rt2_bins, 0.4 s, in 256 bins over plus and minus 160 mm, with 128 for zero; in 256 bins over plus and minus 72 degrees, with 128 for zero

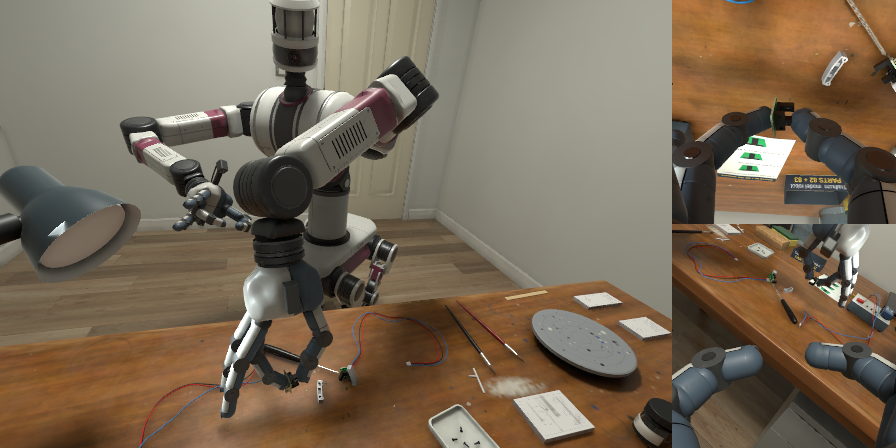R 643 160 124, 27 95 -18, 88 -17 45, 26, tips 0 -23 129, 23 99 132, 0 21 131, -23 99 132. L 805 444 63, 17 26 -95, -80 59 2, 9, tips 0 14 145, 23 -79 145, 0 -14 147, -23 -79 145. Camera 1025 623 403, -78 -46 -42, -53 85 6

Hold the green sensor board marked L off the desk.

0 128 128 128 128 128 128 203 128 128 128 128 128 128 128 128 128 128 128 128 123 117 138 128 139 76 255 128 128 128 128 128 128 128 128 128 128 128 128
